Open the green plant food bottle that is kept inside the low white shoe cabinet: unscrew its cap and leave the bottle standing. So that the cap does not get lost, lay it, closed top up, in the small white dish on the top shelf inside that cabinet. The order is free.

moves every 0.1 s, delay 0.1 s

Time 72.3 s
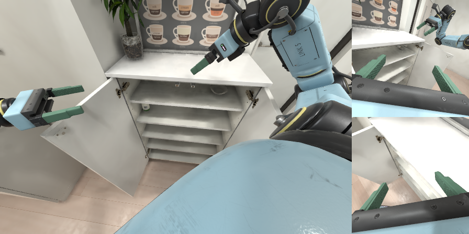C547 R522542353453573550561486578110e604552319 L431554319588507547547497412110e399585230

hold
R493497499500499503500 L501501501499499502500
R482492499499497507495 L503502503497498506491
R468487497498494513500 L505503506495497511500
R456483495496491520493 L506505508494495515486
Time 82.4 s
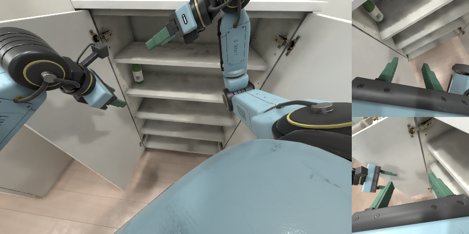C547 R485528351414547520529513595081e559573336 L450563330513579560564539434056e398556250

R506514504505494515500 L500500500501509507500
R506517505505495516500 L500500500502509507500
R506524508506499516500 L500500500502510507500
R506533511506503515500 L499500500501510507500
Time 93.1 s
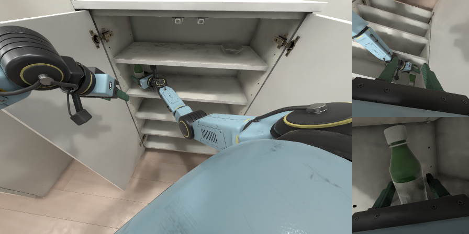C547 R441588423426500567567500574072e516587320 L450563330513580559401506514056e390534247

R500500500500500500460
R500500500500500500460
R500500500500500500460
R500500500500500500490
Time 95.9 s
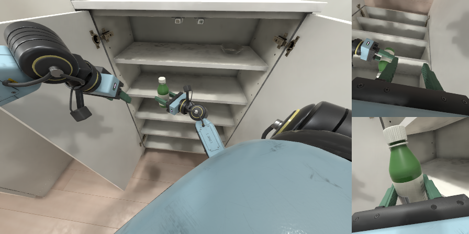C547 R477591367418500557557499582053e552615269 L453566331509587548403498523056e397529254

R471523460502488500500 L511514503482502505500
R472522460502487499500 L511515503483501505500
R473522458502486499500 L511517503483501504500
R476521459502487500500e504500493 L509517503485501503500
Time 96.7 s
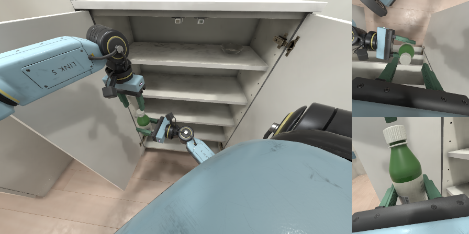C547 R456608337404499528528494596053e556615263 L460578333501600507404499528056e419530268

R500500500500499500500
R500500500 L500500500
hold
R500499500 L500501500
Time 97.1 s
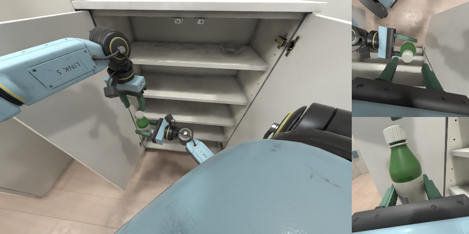C547 R456608337404499527527494596053e556615263 L461578334501600506404499529056e420530268

L501506499
L502511499
L503514499
L503515498
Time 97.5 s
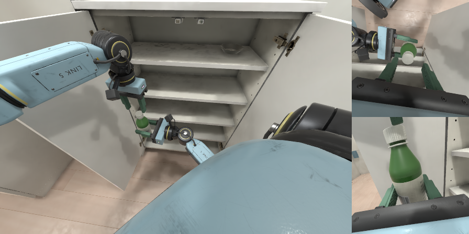C547 R456608337404499527527494596053e556615263 L461581333501600506404499528056e419532268

L503515498
L502512499
L502507500
hold
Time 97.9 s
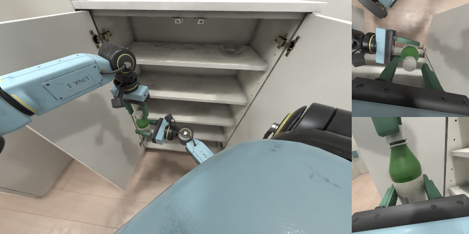C547 R456608337404499527527494596053e556615263 L462587333501600506404499529056e419535268

hold
L499500500500500500460
L499500500500500500460
L500500499500500500460
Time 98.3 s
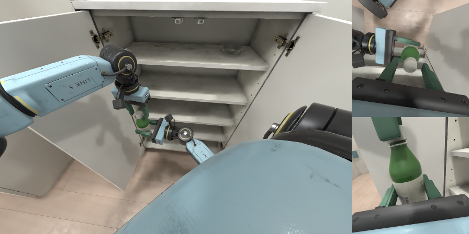C547 R456608337404499527527494596053e556615263 L462587333501600506404499529041e419535268

L500500499500500500466
L500500500
hold
hold
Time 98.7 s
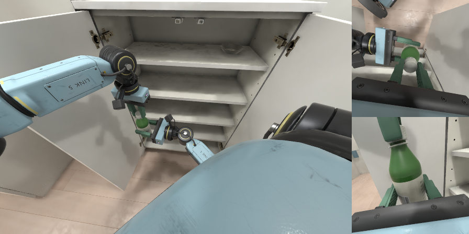C547 R456608337404499527527494596053e556615263 L462587333501600506404499529028e419535268

hold
L500500500500477499500
L500500500500454498500
R500499501500502500500 L500500500500446497500
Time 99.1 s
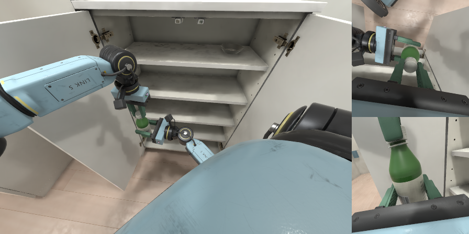C547 R456608337403499526526494596053e557615264 L462587333501600506400500507028e419535268

L499500500500445496500
L500500499499445496500
L500500500499445496500
L501500500500445497500
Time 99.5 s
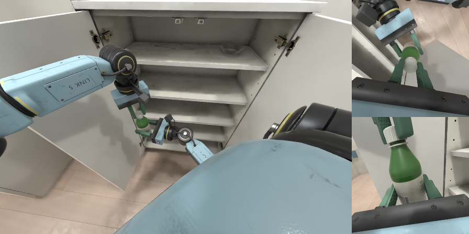C547 R456608337404499528528494596053e556615263 L462587333501600506427505431028e419535268

L500500500500446497500
L500500500500447496500
R500500500 L500500500500445496500
L500500500500445496500
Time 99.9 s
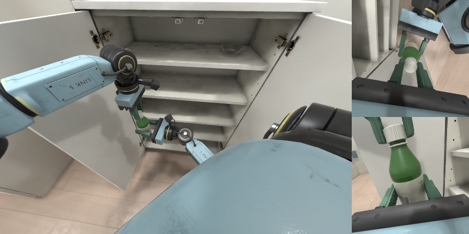C547 R456608337404499528528493596053e556615263 L462587333501600506501506400028e419535268

L500500500500446497500e500504500
L500500500500446497500
L500500500500446497500
L500500500500446497500
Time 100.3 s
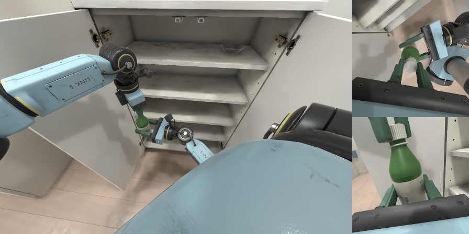C547 R456607337404499528528493596053e556615263 L462586333501600506573504432028e420535268

L500500500500445496500
L500500500500446497500
L500500500500446497500
L500500500500445497500e500507499
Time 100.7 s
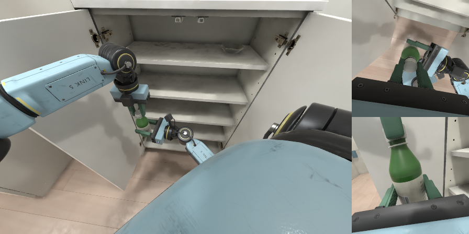C547 R456607337404499528528493596053e556615263 L462586333501600506600499507028e420536268

L500500500500445497500
L500500500500445497500
L500501500500446497500
L500500500500446497500
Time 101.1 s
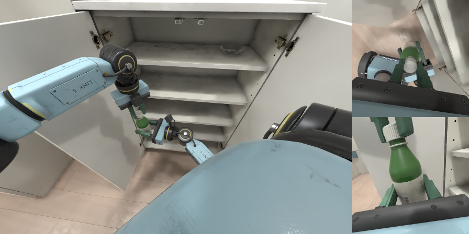C547 R456608337404498528528494596053e556615263 L462587333501600506563495578028e420539268

L500500500500445497500
L500500500500445497500
L500500500500449497500
L500497500500469498500
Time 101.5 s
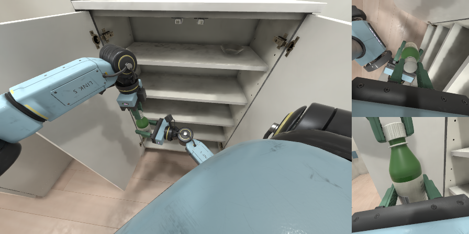C547 R456608337404499528528494596053e556615263 L462587333501600507486494599028e420541268

L500493500
hold
R500500500500499500500 L500498499500500500500
hold
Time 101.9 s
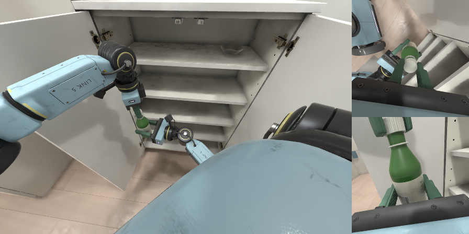C547 R456608337404499528528494596053e556615263 L462585333501600507469494595028e420540268

hold
L500495500
L500491500
L500488499
